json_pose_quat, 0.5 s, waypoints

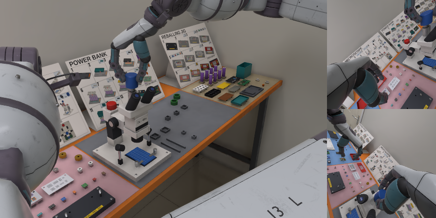R 716 133 309, 2 -2 -100, 86 50 1, 28, tips 22 34 153, 30 81 154, 5 83 155. L 726 419 224, 0 0 -100, -94 33 0, 42, tips 21 -27 153, 30 -89 155, 6 -89 154. Base. Camera 129 645 608, 59 -66 -47, -75 -66 -2
{"right": {"position": [0.716, 0.133, 0.309], "rotation": [0.014, 0.498, 0.867, -0.001], "gripper": 0.028, "thumb": [0.022, 0.034, 0.153], "index": [0.030, 0.081, 0.154], "middle": [0.005, 0.083, 0.155]}, "left": {"position": [0.726, 0.419, 0.224], "rotation": [0.000, 0.578, -0.816, -0.001], "gripper": 0.042, "thumb": [0.021, -0.027, 0.153], "index": [0.030, -0.089, 0.155], "middle": [0.006, -0.089, 0.154]}, "base": [0.000, 0.000, 0.000]}

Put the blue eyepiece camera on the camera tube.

{"right": {"position": [0.716, 0.133, 0.302], "rotation": [0.013, 0.498, 0.867, 0.000], "gripper": 0.013, "thumb": [0.023, 0.058, 0.146], "index": [0.029, 0.067, 0.150], "middle": [0.006, 0.073, 0.151]}, "left": {"position": [0.726, 0.419, 0.225]}}
